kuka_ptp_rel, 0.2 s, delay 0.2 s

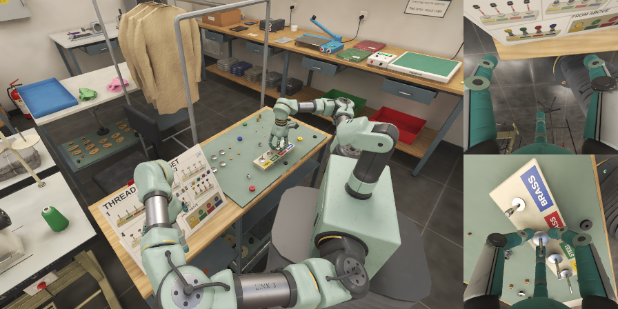R joints 102 91 -98 119 -126 115 75, 326 -481 856, 0 0 -100, -9 100 0, 27, tips 0 -22 146, 19 11 146, -18 10 146. L joints 114 37 -96 90 -113 121 -79, 516 213 1006, 0 0 -100, 0 -100 0, 142, tips 0 82 147, 71 -41 147, -71 -41 147. Torso joints 249. Base. Camera 181 517 1664, 29 -70 -66, -93 -36 -3

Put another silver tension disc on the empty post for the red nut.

R: PTP_REL {A1 0.00, A2 -0.07, A3 0.06, A4 -0.11, A5 0.04, A6 0.23, A7 -0.66}
R: SET_thumb({thumb_x 0.0, thumb_y -3.1, thumb_z 1.0})
R: SET_index({index_x 4.1, index_y 2.0, index_z 1.0})
R: SET_middle({middle_x -4.0, middle_y 2.0, middle_z 1.0})
